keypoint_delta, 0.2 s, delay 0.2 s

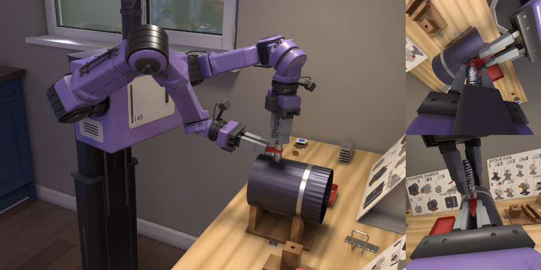R 181 454 1059, 90 17 -41, -41 0 -91, 18. L 220 415 1041, 0 100 0, -33 0 94, 34. Base. Camera 686, 1 37 93, 100 -3 0

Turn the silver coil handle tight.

R500500500498500496502500504 L501500500462499455534499545
